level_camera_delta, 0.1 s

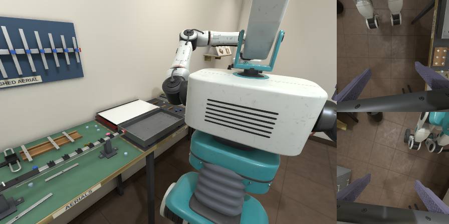R 712 185 538, 0 100 0, -86 0 51, 128. L 396 245 824, 0 100 0, -86 0 51, 128. Base. Camera 1306, 1 42 91, 100 -3 0

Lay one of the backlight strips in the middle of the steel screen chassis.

R500500500500500500500 L499500501500500500500 B501500494
